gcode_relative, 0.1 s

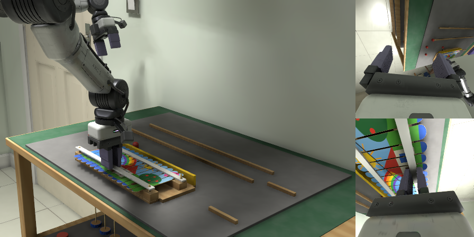R 37 -290 54, 0 0 -100, -96 -28 0, 13. L 223 330 235, 10 -38 -92, 22 -89 40, 94. Base. Camera -268 -1322 492, 41 87 -29, 91 -42 1

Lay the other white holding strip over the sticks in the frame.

T1 G91 G1 X0.0 Y0.1 Z-1.5 A0.0 B0.0 C0.0 S11.6
